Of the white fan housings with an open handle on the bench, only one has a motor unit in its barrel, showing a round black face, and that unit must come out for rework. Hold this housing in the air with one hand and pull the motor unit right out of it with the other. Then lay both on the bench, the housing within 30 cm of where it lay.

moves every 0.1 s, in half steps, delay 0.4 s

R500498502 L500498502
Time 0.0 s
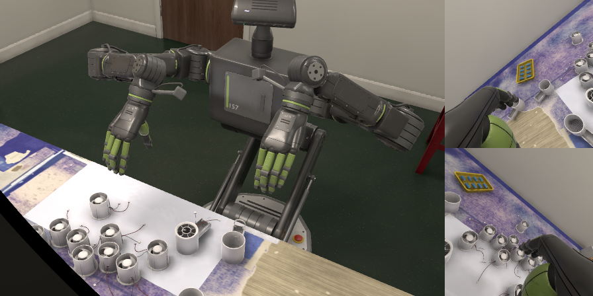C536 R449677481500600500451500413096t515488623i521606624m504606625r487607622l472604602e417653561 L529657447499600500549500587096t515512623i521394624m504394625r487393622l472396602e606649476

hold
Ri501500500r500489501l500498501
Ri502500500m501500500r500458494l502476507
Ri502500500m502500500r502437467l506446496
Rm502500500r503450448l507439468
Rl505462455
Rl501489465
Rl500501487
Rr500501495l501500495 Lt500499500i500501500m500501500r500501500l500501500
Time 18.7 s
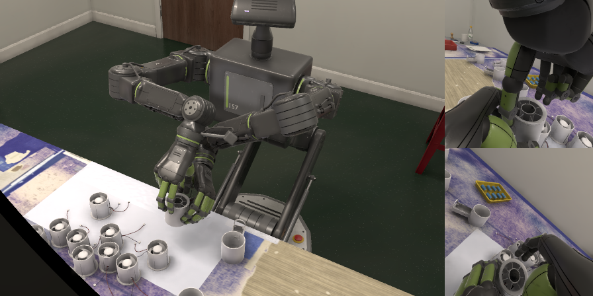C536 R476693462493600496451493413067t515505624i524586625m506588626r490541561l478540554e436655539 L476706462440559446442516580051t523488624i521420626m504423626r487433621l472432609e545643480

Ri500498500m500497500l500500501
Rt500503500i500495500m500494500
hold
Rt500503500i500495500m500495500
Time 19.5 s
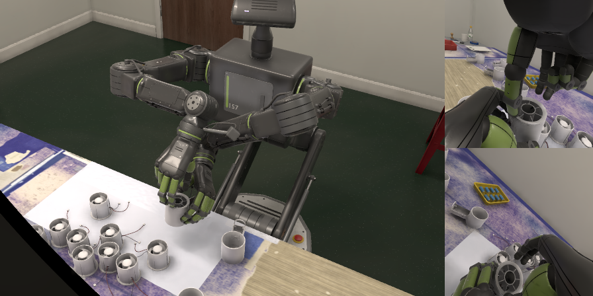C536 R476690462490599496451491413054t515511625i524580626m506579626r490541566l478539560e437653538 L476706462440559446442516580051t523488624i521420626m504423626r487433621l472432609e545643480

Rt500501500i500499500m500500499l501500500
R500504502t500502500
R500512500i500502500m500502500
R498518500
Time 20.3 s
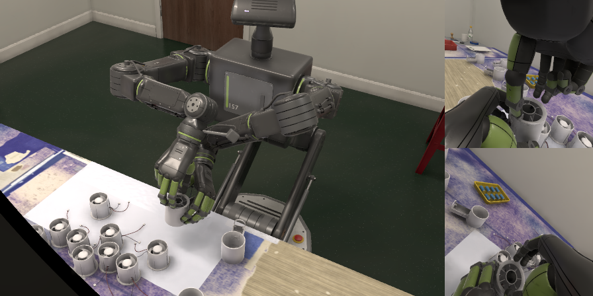C536 R476692462490599496451492413045t515517624i524576626m506577625r490541566l479539559e437654538 L476706462440559446442516580051t523488624i521420626m504423626r487433621l472432609e545643480

hold
Rt500503500
hold
Rt499504500
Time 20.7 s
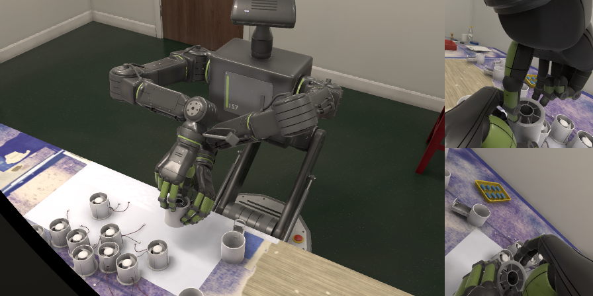C536 R476694462491599496451492413047t515515624i524577626m506577625r490541566l479539559e436656538 L476706462440559446442516580051t522488625i521421626m504423627r487433621l472432609e545643480

hold
Rt499505500
hold
R498504502
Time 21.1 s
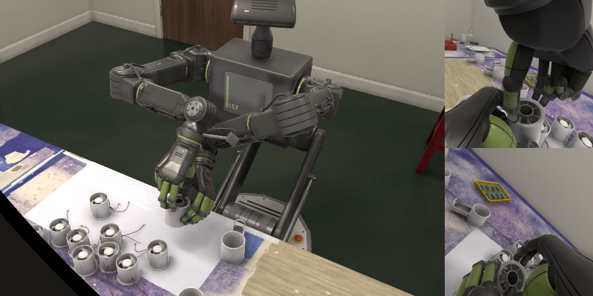C536 R476694462491599496451492413047t515515624i524577626m506577625r490541566l479539559e436656538 L476706462440559445442516580051t522488625i521421626m504423627r487433621l472432609e545643480

Rt499505500
hold
R498504502494500504500t499506500
R500502502488500506500
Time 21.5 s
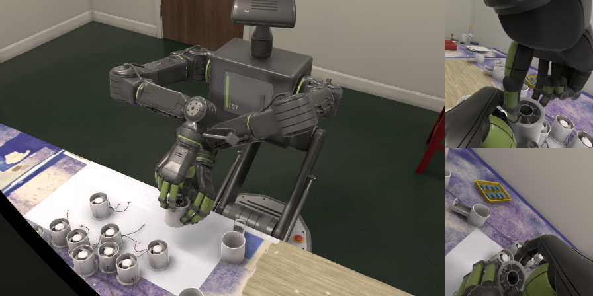C536 R476694462491599496451492413047t515515624i524577626m506577625r490541566l479539559e436656538 L476706462440559445442516580051t522488625i521421626m504423627r487433621l472432609e545643480

R500500500488500508500
R498502500
Rt500507500
hold
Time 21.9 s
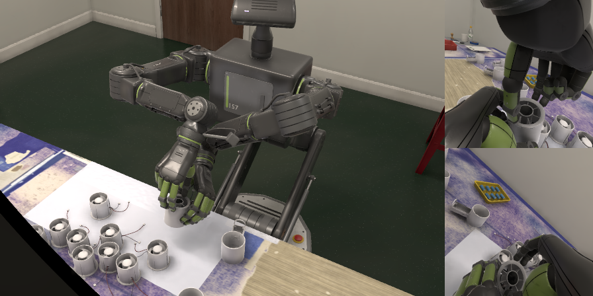C536 R476694462490599493451489413047t515515625i524577626m506577625r490541566l479539559e436656538 L476706462440559445442516580051t521488625i521421626m504423627r487433621l472432609e545643480

Rt500508499
Rt500506499i500497500m500498500
Rt500502499i500495500m500495500
Ri500494500
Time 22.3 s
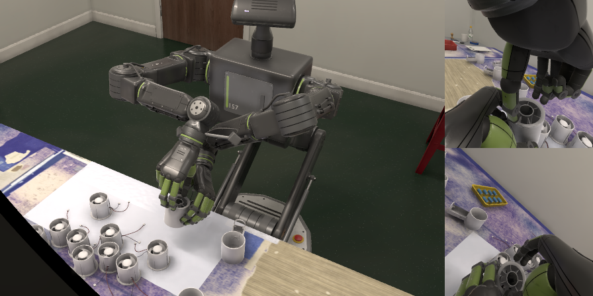C536 R476694462487599490452485414047t515515625i524577626m506577625r490541566l479539559e436656539 L476706462440559445442516580051t521488625i521421626m504423627r487433621l472432609e545643480

Rt500501500i500497500m500495500
Rt501510499i500497499m500498499
Rr500500499l500500499
Ri499497499m500498499r500500498l500500498
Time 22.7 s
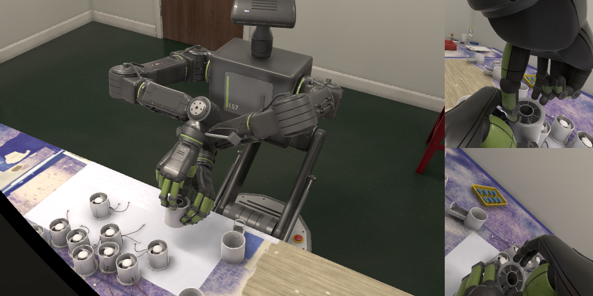C536 R476694462487599490452485414045t515514624i524574626m506574625r490541566l479539559e436656539 L476706462440559446442516580051t521488625i521421626m504423627r487433621l472432609e545643480

Rt501511499i499496499r500500497
Rt501512499m500497499l500501498
Rt501513499i500496500m500496500r500500498l500501498
Rt501514499i500496500m500496499
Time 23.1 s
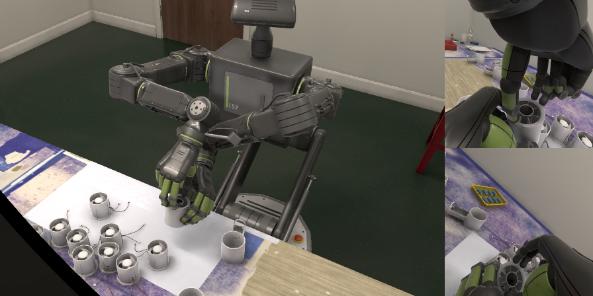C536 R476694462487599490452485414044t515514624i524572625m506573625r490541565l479539559e436656539 L476706462440559446442516580051t521488625i521421626m504423627r487433621l472432609e545643480

Rt501515498m500495499r500501498l500500499
Rt501516498i499495499m500494498l500500499
Rt501517497
Rt501519497i499494499m500493498r499500499l500500499
